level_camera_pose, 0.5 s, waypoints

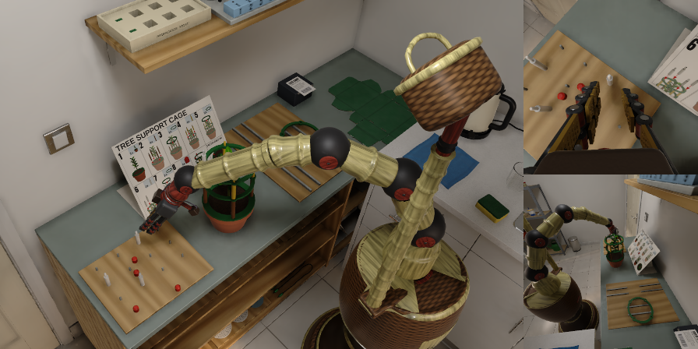R -281 1325 953, -49 87 7, 13 0 99, 32. Camera 1463, 5 75 66, 100 -6 0
R430831488451587507513500599032

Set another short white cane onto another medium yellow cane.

R427834488450586506513500599032
